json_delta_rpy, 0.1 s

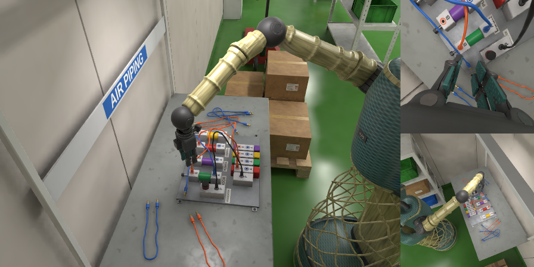R 895 -47 187, -4 -9 -100, -46 89 -6, 30. Base. Camera 865 861 1078, -2 -77 -64, -100 6 -4

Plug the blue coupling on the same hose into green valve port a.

{"arm": {"position": {"x": 4.5, "y": 1.4, "z": -15.6}, "rotation": {"roll": 0.1, "pitch": 0.6, "yaw": 6.6}}}
